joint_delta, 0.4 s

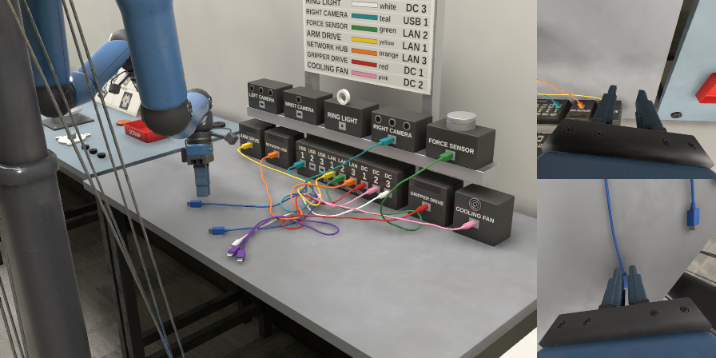R joints -46 7 77 -2 -100 -88, 317 23 42, -16 -22 -96, -69 -67 27, 12. L joints 29 -13 122 13 -93 -39, 391 328 175, 34 -8 -94, 23 97 0, 34. Torso joints 835. Base. Camera -462 -1209 654, 58 72 -38, 76 -64 -5

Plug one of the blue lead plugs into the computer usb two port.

R480530411455535527500 B500500500
